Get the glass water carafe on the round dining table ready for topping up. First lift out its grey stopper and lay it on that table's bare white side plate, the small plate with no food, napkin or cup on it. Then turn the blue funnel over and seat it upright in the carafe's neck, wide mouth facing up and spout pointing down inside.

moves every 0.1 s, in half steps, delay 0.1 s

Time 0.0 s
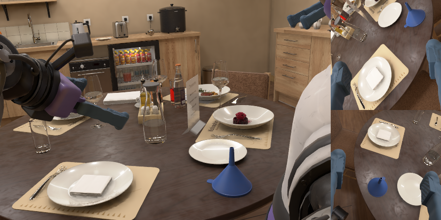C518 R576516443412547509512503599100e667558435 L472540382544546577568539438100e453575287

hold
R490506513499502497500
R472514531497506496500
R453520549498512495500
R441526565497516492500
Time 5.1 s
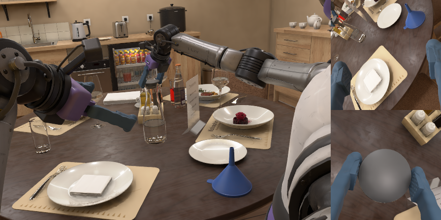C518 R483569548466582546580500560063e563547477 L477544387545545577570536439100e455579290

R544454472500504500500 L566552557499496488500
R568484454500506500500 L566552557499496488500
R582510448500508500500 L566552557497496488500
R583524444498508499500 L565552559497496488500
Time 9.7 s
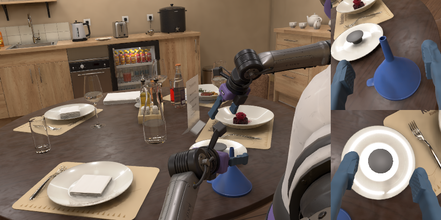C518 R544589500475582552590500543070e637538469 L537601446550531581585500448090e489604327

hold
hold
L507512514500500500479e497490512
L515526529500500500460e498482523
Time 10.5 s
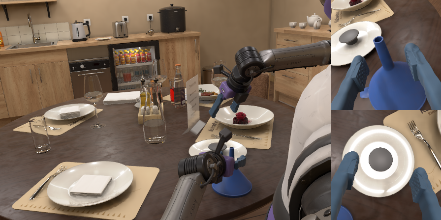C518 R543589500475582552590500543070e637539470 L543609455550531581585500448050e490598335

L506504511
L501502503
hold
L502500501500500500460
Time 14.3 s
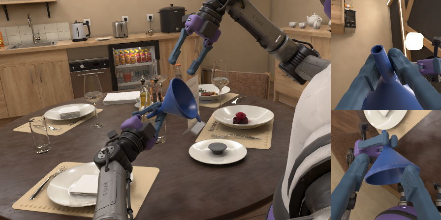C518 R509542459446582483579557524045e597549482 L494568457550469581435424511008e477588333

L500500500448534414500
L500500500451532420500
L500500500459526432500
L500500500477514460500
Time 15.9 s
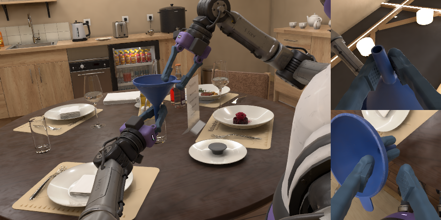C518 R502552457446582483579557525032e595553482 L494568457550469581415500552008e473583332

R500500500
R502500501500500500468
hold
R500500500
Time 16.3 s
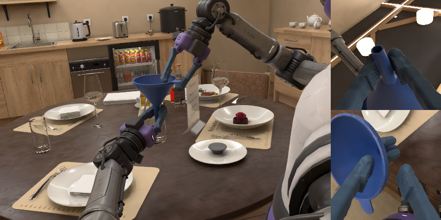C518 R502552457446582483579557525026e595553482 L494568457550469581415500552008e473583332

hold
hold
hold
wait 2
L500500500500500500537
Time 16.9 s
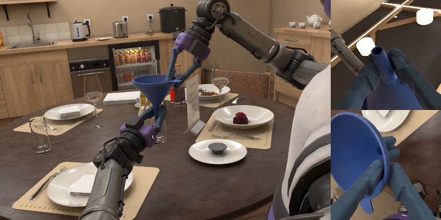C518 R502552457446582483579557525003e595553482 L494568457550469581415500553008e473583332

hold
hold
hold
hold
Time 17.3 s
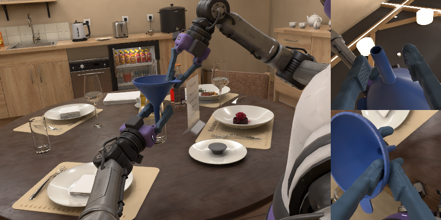C518 R502552457446582483579557525003e595553482 L494568457550469581415500553045e473583332

hold
R498488508500504500500 L495500491500500500507
R497468521500506500500 L485500475
R495452540500510500500 L472500456500500500515
R492444560500516500500 L465500442
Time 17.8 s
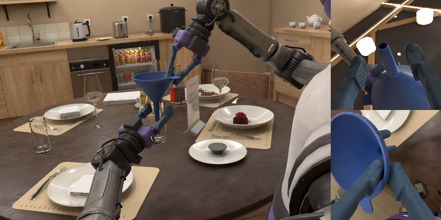C518 R501548460445582485580557522003e593551482 L492568453550469581415500552057e470584327

R491454577500522500500 L462500436500500500520
R491478591500526500500 L460500435
R490494597502528501500 L463500441500500500519
R489500599502530501500 L472500452
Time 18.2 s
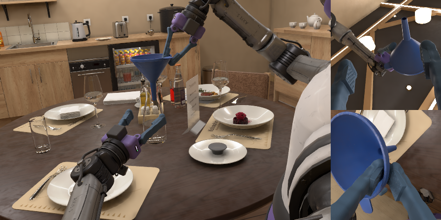C518 R500540478444583494582556508003e590548482 L483568439549470581415500552091e463585313

R488500598502530501500 L481500469
R488500598502530501500 L491500487
R488502601502530501500
R489502599502530501500
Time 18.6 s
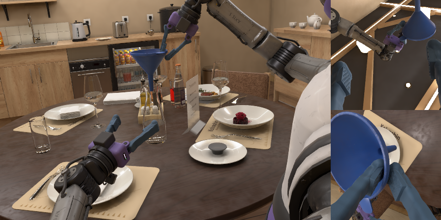C518 R497540500444583507582556489003e587546482 L480568433549470581415500552100e462585309

R489500599502530501500
R488500601502530501500
R488504601502528501500
R490508597503524499500
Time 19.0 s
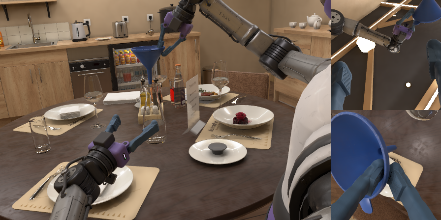C518 R495540525447583519577556469003e579542481 L480568433550470581415500552100e462585309

R490512588504520500500
R492514574504516502500
R495510548502512501500
R497504521
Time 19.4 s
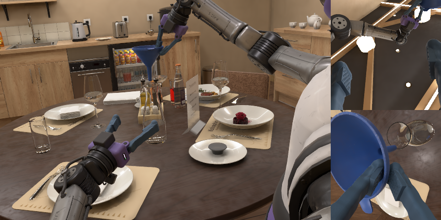C518 R493543540450583526573556461003e572538479 L480568433550470581415500552100e462585309

R498500504
hold
hold
R501528503503498499500
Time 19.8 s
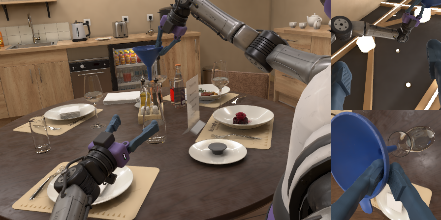C518 R493543541450583527572556460003e571538479 L480568433550470581415500552100e462585309

R500556504503496499500
R500574504503496499500
R501578503
R502568501500498500500
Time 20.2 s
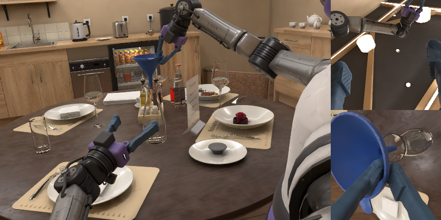C518 R493556542451582528574557463003e577547481 L480568433550470581415500552100e462585309

R502552501
R500534500
R500518500
R500506500
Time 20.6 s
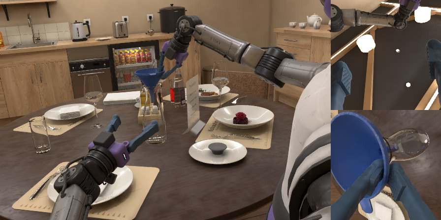C518 R493566542450583527574556464003e579551481 L480568433550470581415500552100e462585309

hold
hold
R500500500500500500526
hold
hold
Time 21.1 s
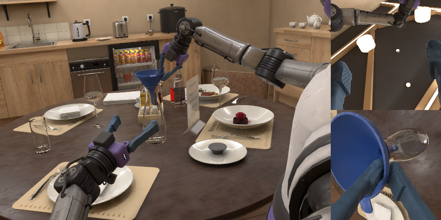C518 R493567542450583527574556464009e579551481 L480568433550470581415500552100e462585309

hold
hold
hold
R504492495
R515476492
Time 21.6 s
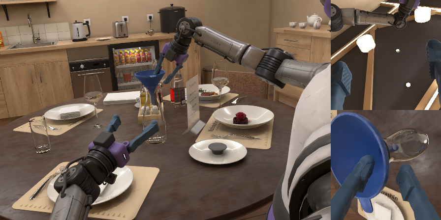C518 R494566542450583527574556464032e580551481 L480568433550470581415500552100e462585309

R526458488500500500503
R533444482
R535432481500500500526
R535424481
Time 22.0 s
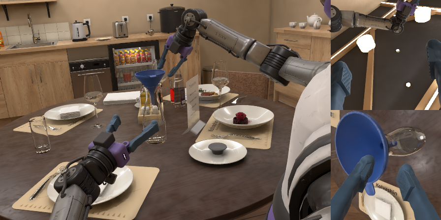C518 R499556538450582527574557464040e585548482 L480568433550470581415500552100e462585309

R533420482498498499534
R533418482
R529424485500500500528
R524438487
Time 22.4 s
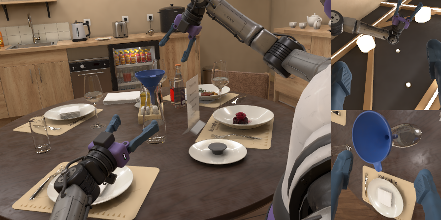C518 R507538535450582527574557464089e586541482 L480568433550469581415500552100e462585309

R515460492
R506484496
hold
hold
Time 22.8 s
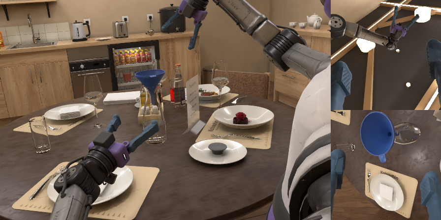C518 R510531533450582527574557464100e585538482 L480568433550470581415500552100e462585309

hold
hold
hold
hold
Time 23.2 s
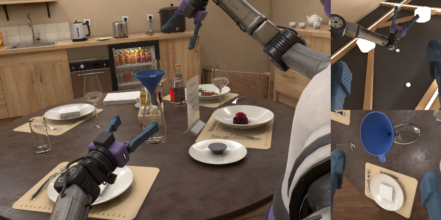C518 R510531533450582527574557464100e585538482 L480568433550470581415500552100e462585309

hold
hold
hold
hold
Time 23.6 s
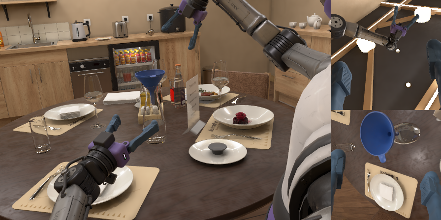C518 R510531533450582527574557464100e585538482 L480568433550470581415500552100e462585309

done
